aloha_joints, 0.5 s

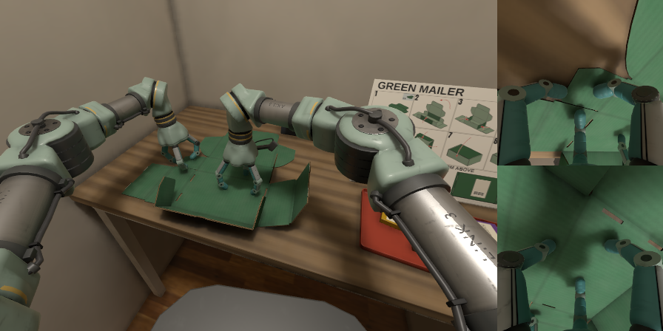R joints 100 -10 -104 52 -103 101 35, 556 101 817, -1 0 -100, -99 12 1, 81, tips 0 -49 146, 42 24 146, -42 24 146. L joints 93 34 -94 48 -109 106 -56, 634 306 805, -2 -20 -98, 80 -59 11, 41, tips 0 29 132, 25 -14 132, -25 -15 133. Torso joints 198. Base. Head 8 38. Camera 108 14 1246, 77 11 -62, 14 -99 0
[1.621, 0.587, -1.642, 0.845, -1.897, 1.855, -0.982, 0.29, 0.000, 0.029, 0.132, 0.025, -0.014, 0.132, -0.025, -0.015, 0.133, 1.742, -0.170, -1.821, 0.910, -1.799, 1.755, 0.617, 0.57, 0.000, -0.049, 0.146, 0.042, 0.024, 0.146, -0.042, 0.024, 0.146, 0.198, 0.000, 0.000, 0.000, 0.145, 0.672]

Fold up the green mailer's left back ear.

[1.602, 0.574, -1.603, 0.743, -1.816, 1.898, -1.081, 0.29, 0.000, 0.028, 0.133, 0.024, -0.014, 0.133, -0.025, -0.014, 0.133, 1.716, -0.164, -1.826, 0.932, -1.814, 1.721, 0.652, 0.68, 0.000, -0.049, 0.147, 0.052, 0.032, 0.148, -0.052, 0.026, 0.147, 0.197, 0.000, 0.000, 0.000, 0.147, 0.672]
